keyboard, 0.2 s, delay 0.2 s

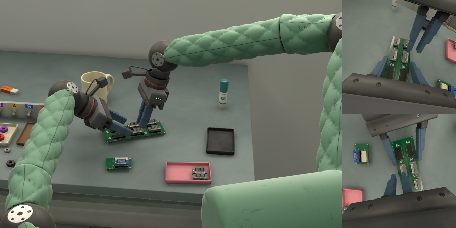R -63 889 1379, -29 95 -9, -29 1 96, 14. L -115 916 1394, 76 60 24, 30 0 -95, 59. Camera 947, 1 53 85, 100 -2 0

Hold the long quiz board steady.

R> r1 s1 L> r1 s1
